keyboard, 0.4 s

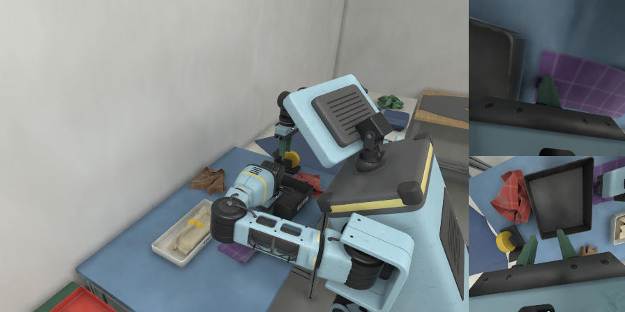R 201 619 1104, -1 100 -1, -62 -1 -79, 40. L 125 800 908, 0 100 0, -59 0 -81, 0. Base. Camera 821, 0 50 86, 100 1 0

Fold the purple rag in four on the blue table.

L> r1 k1 j1 z34
